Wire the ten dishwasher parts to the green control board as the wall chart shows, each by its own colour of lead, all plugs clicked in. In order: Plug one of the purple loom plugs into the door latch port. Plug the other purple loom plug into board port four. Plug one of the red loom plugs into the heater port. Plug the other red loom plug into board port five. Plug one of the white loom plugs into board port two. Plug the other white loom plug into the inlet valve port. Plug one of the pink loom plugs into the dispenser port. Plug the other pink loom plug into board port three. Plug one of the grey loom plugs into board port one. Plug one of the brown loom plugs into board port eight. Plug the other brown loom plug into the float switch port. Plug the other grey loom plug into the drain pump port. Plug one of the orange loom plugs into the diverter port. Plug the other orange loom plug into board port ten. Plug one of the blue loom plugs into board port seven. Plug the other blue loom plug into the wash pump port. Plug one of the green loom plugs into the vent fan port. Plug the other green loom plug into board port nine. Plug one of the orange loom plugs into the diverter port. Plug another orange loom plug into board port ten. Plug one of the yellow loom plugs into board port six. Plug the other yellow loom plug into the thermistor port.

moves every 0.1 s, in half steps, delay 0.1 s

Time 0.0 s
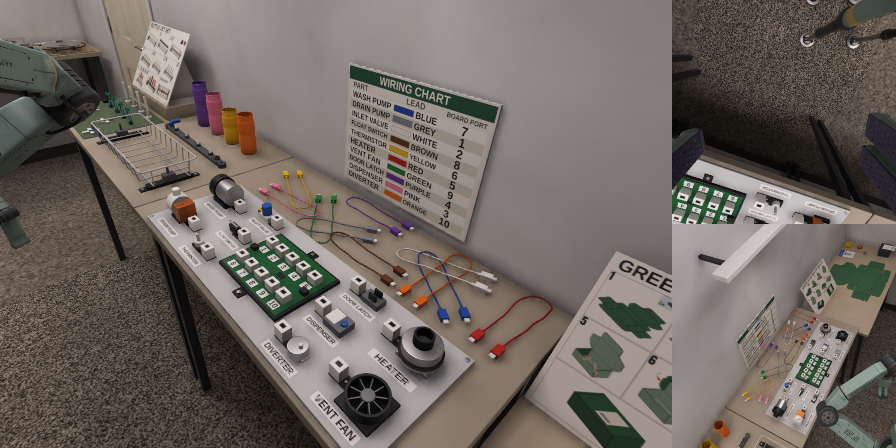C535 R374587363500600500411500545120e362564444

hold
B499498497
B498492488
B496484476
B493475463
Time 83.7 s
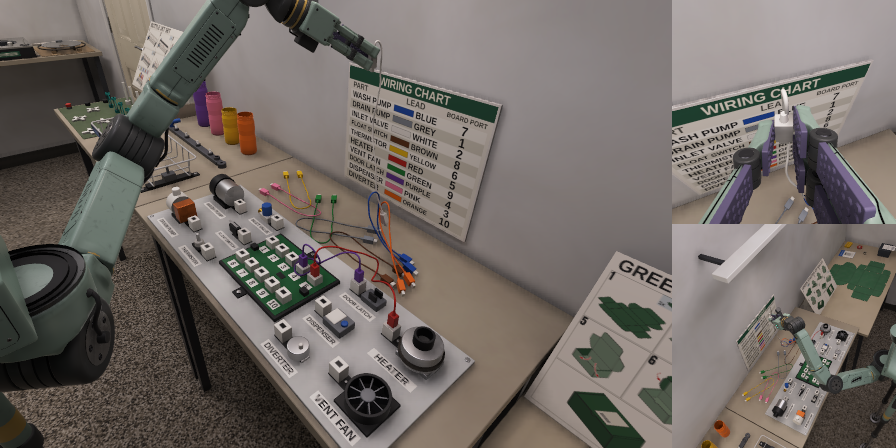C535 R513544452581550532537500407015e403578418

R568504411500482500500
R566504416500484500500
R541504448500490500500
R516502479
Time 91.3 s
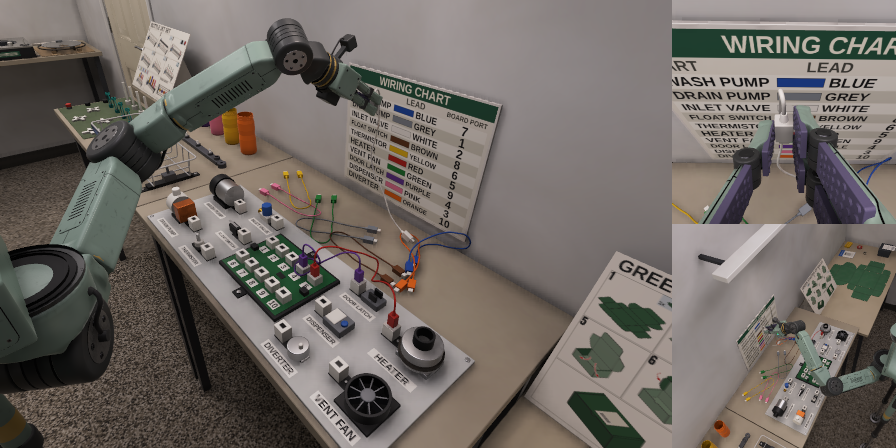C535 R515569465564554554565499424015e397583419

R569464419
R571466419
R562464427
R523454465
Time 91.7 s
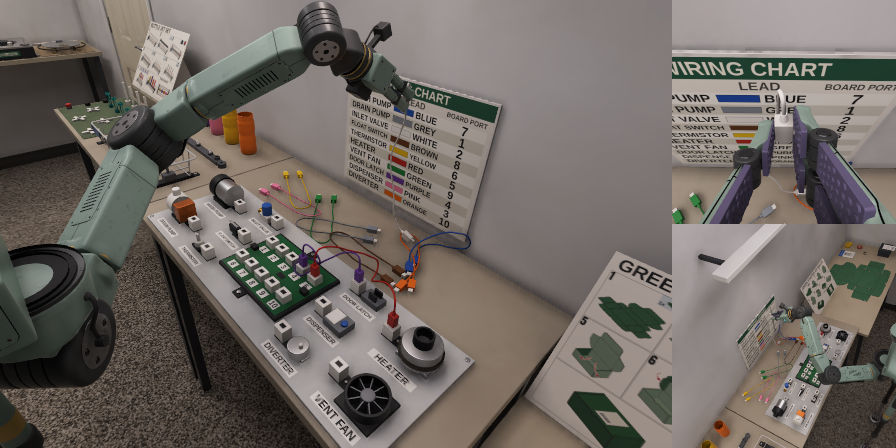C535 R530562448564554554565499424015e410575416

R482448511
R459446538
R456456541
R456468541
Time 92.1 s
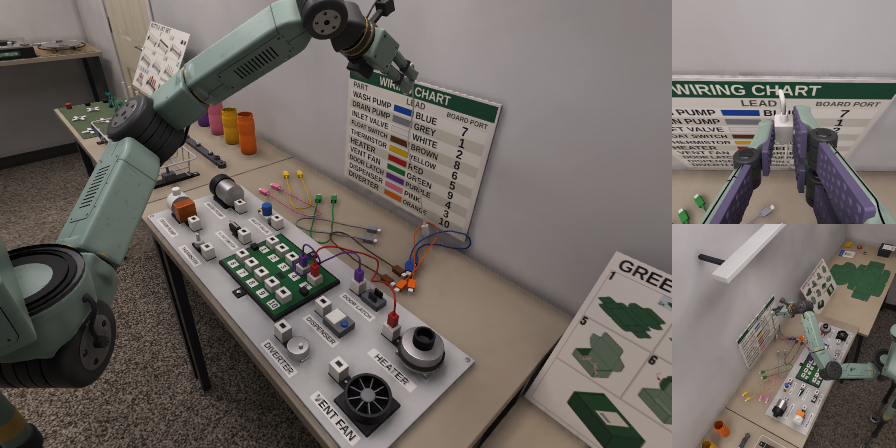C535 R525551451564554554565499424015e412569414

R457480540
R456490541
R457496540
R459502538
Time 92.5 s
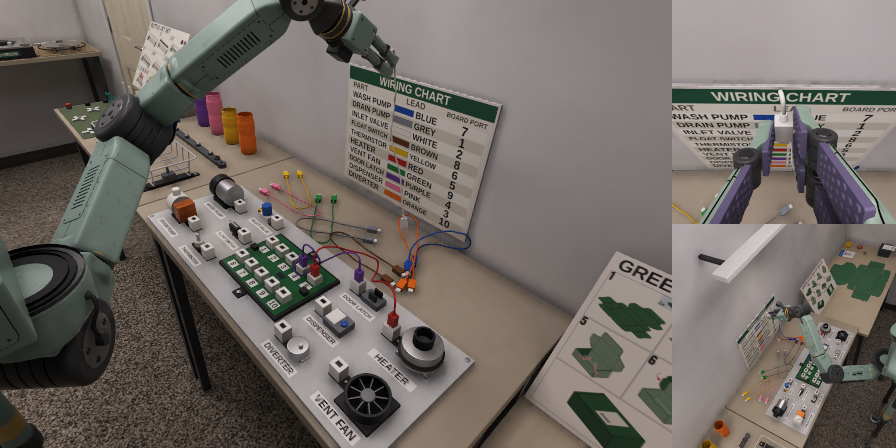C535 R517548458564554554565499424015e407569414

R457502540
R456500541
R461498535
R475500523
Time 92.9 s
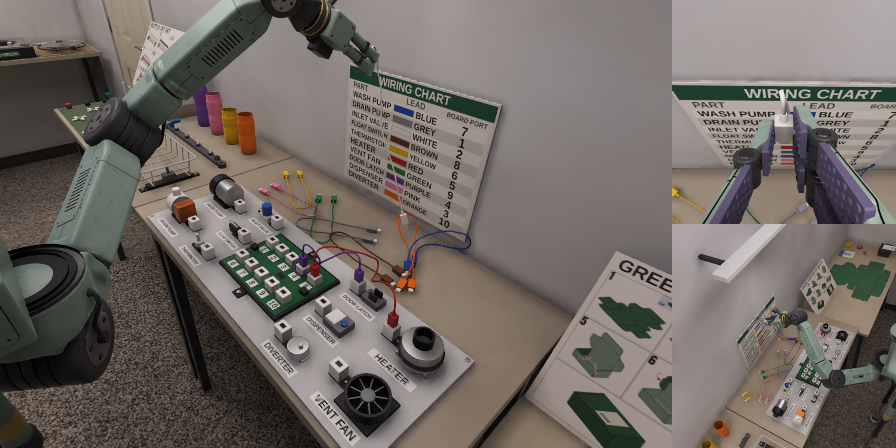C535 R509548466564554554565499424015e402571415

hold
hold
hold
hold
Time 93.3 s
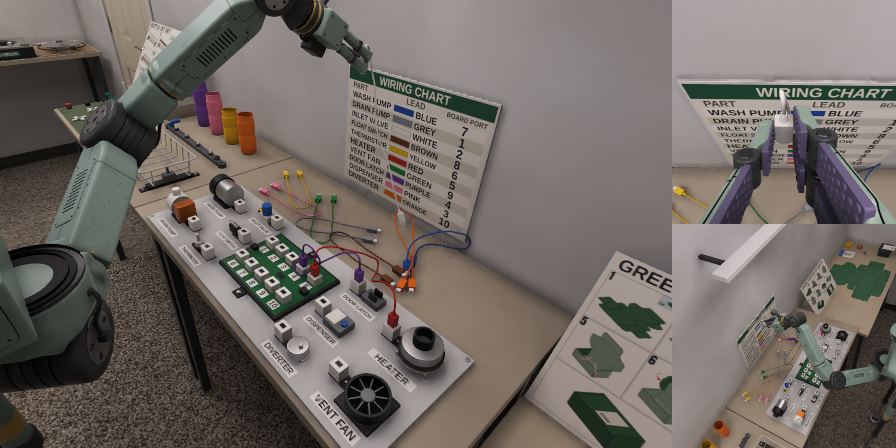C535 R507548468564554554565499424015e400572415

hold
hold
R517498459500502500500
R536498417500504500500
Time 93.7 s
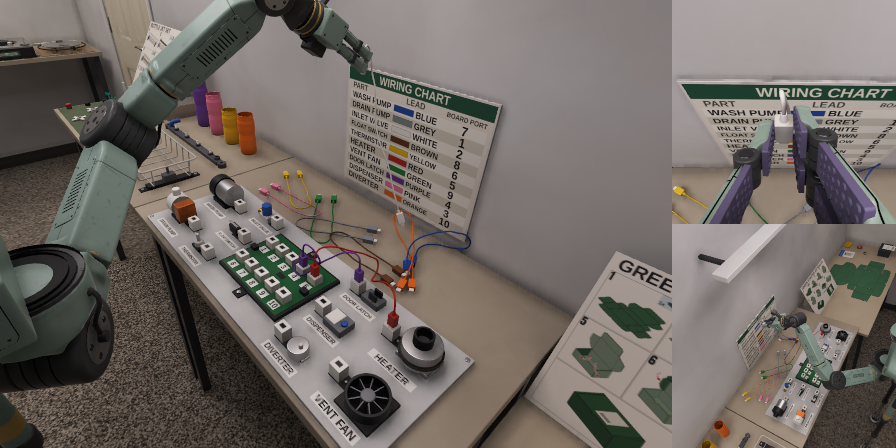C535 R507548467564554554565499424015e400572415

R548496391502504501500e517486493
R546498394500506500500e524486494
R544498398500506500500e537496498
R543498399499506502500e548502500
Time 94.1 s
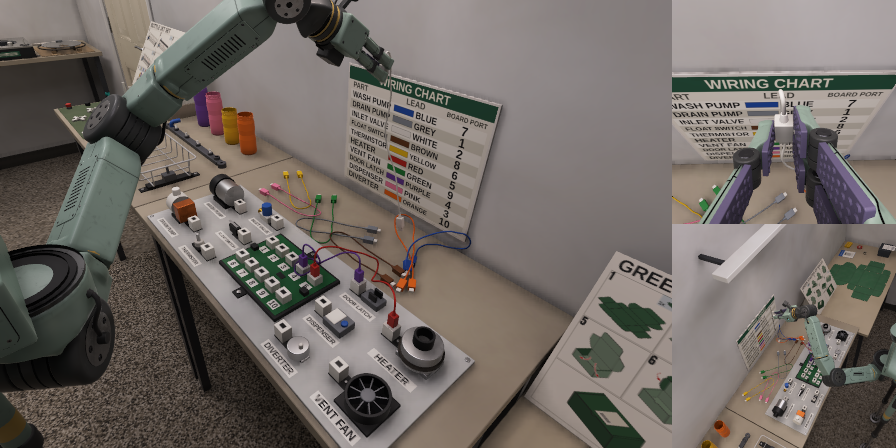C535 R516548446566553553562500422015e403570414

R547498395499506502500e554498497
R546498396500506500500e561502498
R546498394500506500500e562500493
R541498405500506500500
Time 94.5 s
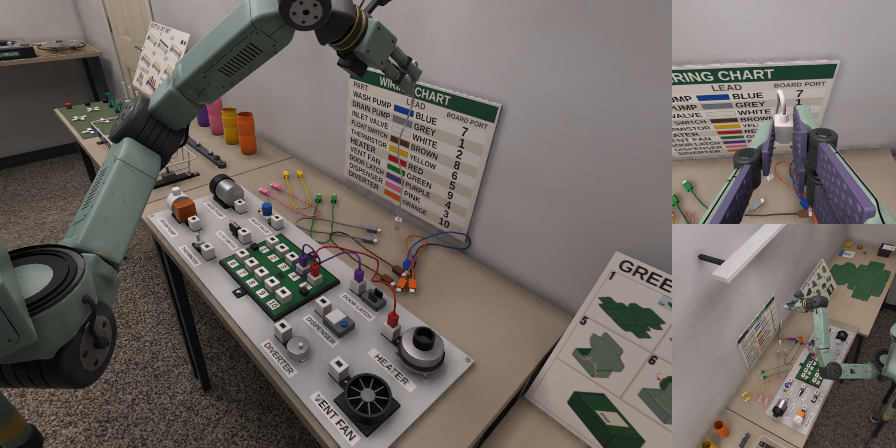C535 R526547422568554549559500419015e416570414

R527498436
hold
hold
hold
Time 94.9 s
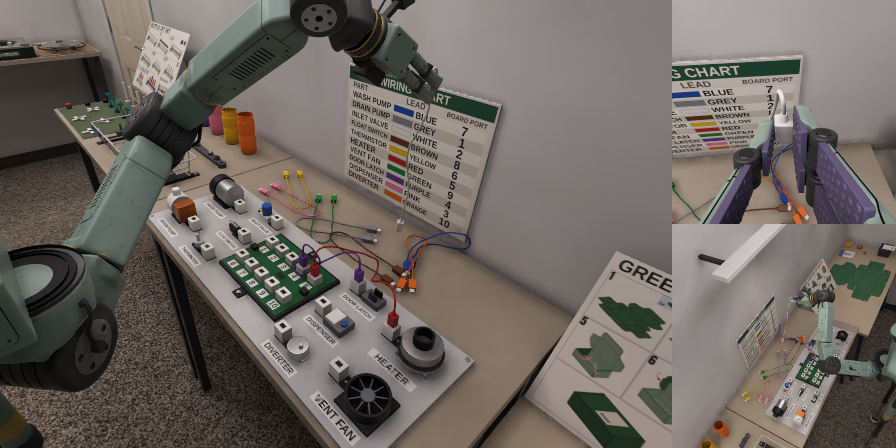C535 R530547414569554549557500418015e420567412

R500500500
hold
hold
R501500498
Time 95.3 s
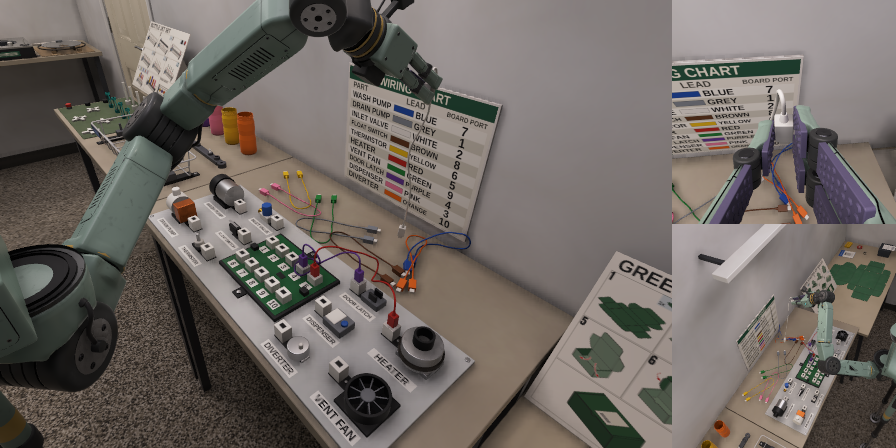C535 R530547414569554548557500418015e420568412

hold
hold
hold
hold
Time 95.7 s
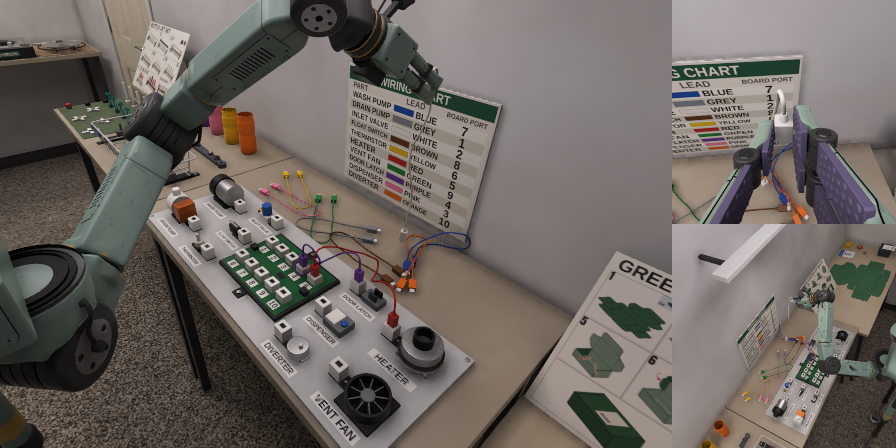C535 R530547414569554548557500418015e420568412

hold
hold
hold
hold
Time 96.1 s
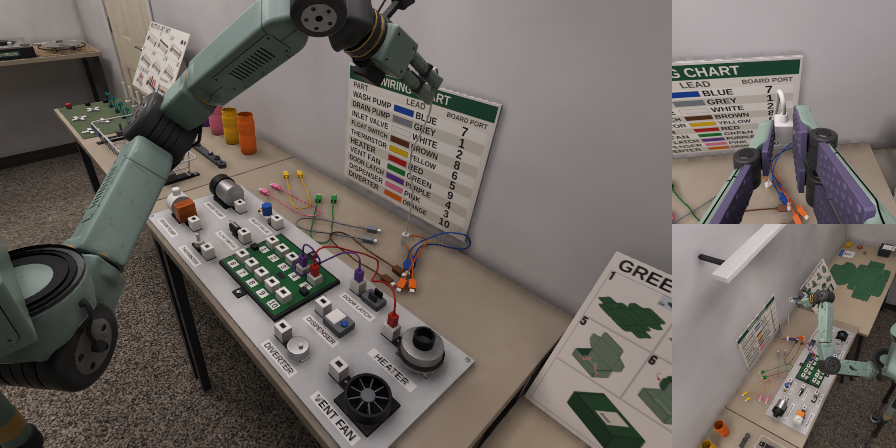C535 R530547414569554548557500418015e420568412

hold
hold
hold
hold
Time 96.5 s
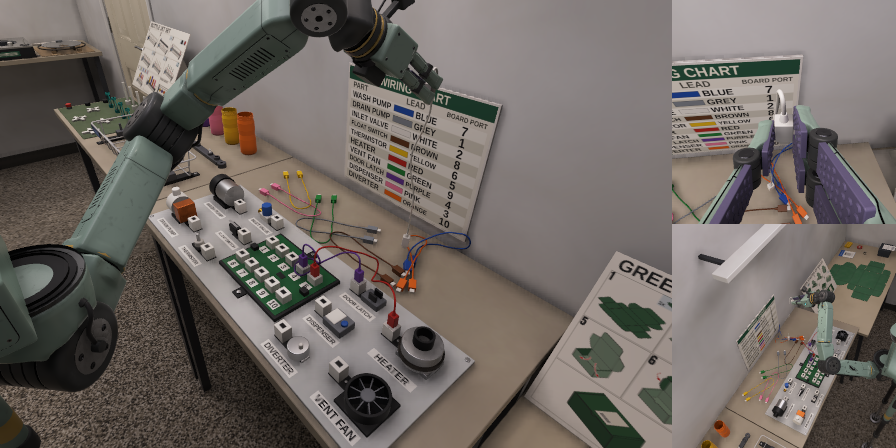C535 R530547414569554548557500418015e420568412

hold
hold
B492500500
B478500500
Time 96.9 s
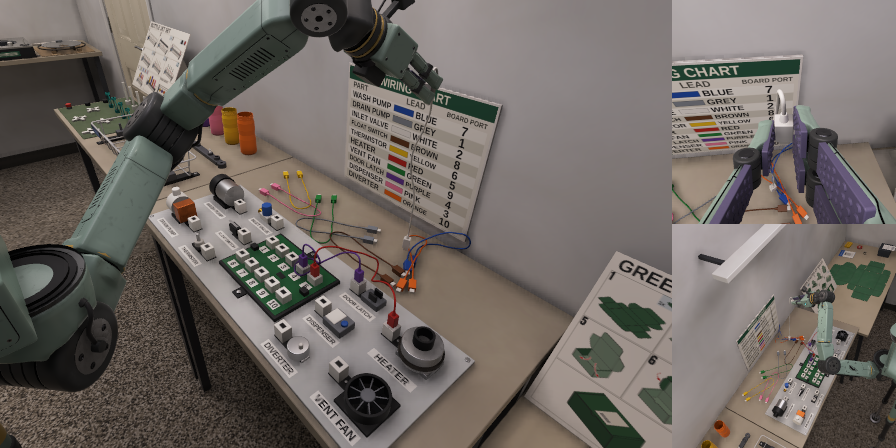C535 R530547414569554548557500418015e420568412

B464500500
R494492495 B456499500
B460499500
B474499500
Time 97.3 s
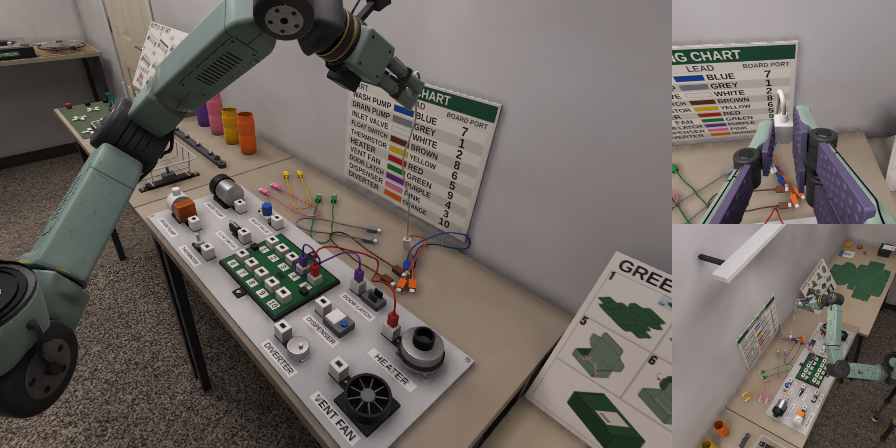C535 R519547404569554548557500418015e411568404

hold
hold
hold
hold
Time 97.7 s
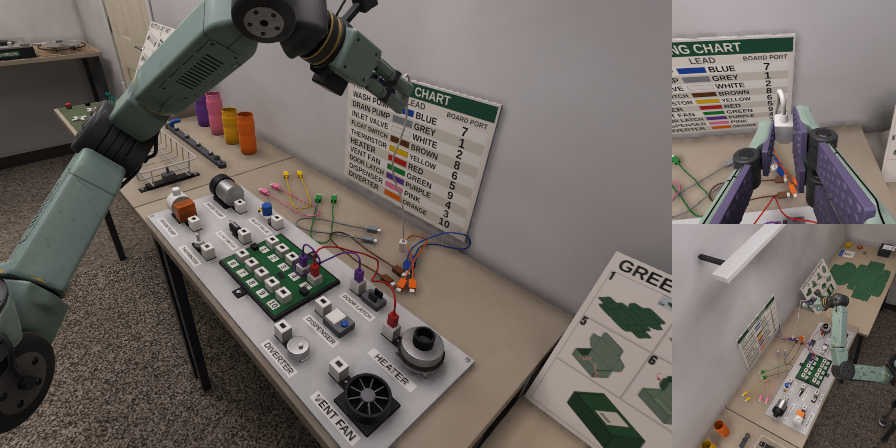C535 R516547402569554548557500418015e406567399

hold
hold
hold
hold
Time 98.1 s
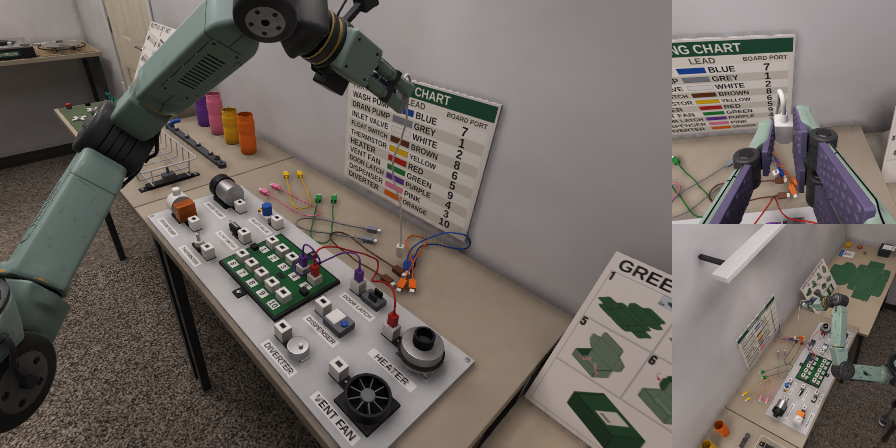C535 R516547402569554548557500418015e406567399

R500500500
R505504510
R515512529500502500500e493500502
R526522558e485498502
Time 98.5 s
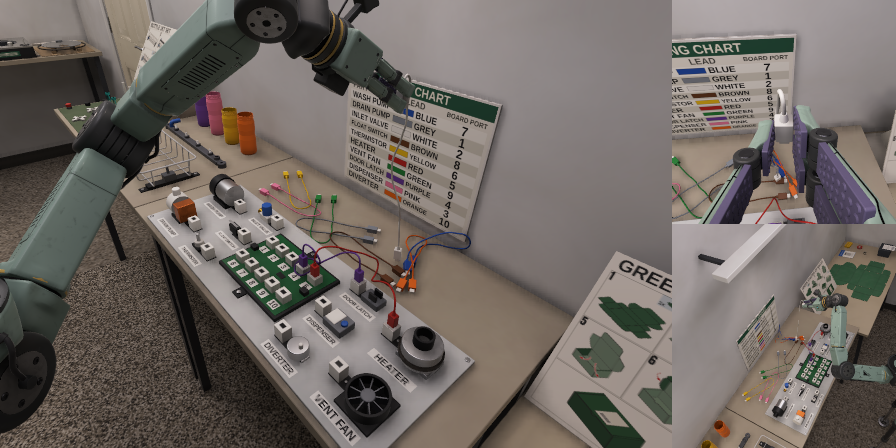C535 R517547403569554548557500418015e406568399

R531528589500504500500e477494501
R531532626e473488497
R518526652500500500500e474480493
R499514662500496497500e481474488
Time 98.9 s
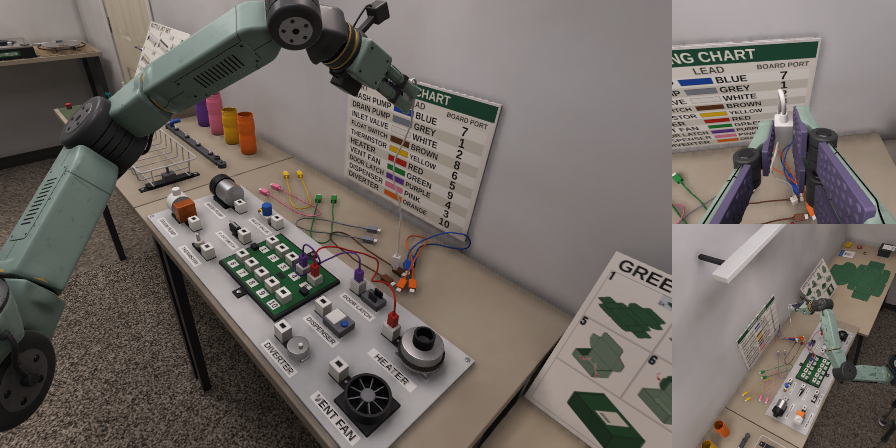C535 R523554427569555547556500417015e402565399

R482498660500492497500e489470485
R470484646501490498500e500472482
R463476624501490498500e509474484
R459474605503490500500e513480485
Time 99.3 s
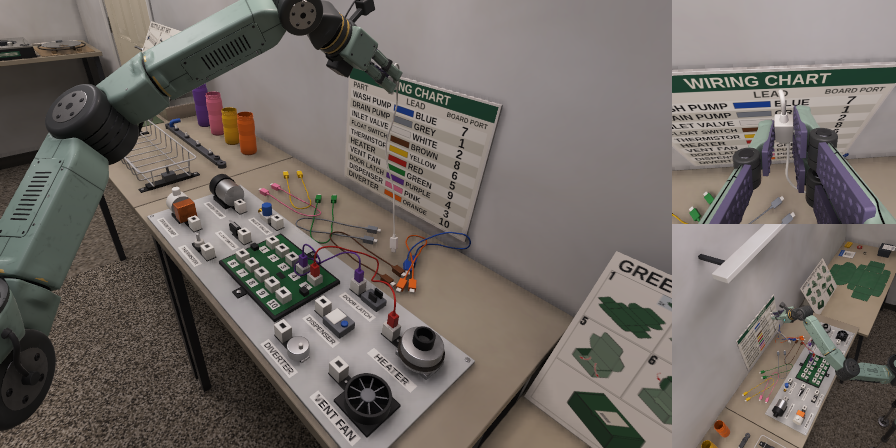C535 R518552456567555550560500420015e402560395

R460472588501490498500e515484486
R466476566501492498500e515488489
R476482543e512492495
R486488525502496501500
